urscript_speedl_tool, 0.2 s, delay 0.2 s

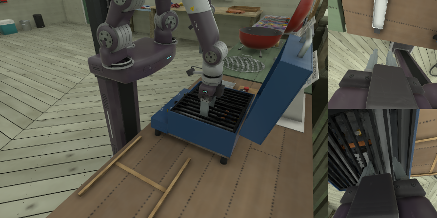R 167 421 617, 3 100 6, -53 6 -85, 53. L 240 376 1194, 0 100 0, -53 0 -85, 28. Base. Camera 594, 0 56 83, 100 0 0

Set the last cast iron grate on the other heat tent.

speedl(in_tool([-0.003, -0.002, 0.015, -0.08, -0.01, 0.00]), a=5) # right
rq_move(137) # right
speedl(in_tool([0.000, 0.000, 0.000, 0.00, 0.00, 0.00]), a=5) # left
rq_move(180) # left
set_base([0.000, 0.000, 0.00])
